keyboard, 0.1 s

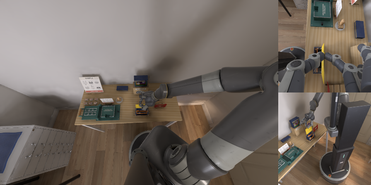R 15 711 292, -52 85 7, 1 -7 100, 0, tips 0 -12 175, 30 95 176, 0 9 177, -30 107 171. Base. Head 40 61. Camera 939, 0 87 48, 100 0 0

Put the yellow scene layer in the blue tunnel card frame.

> a1 f1
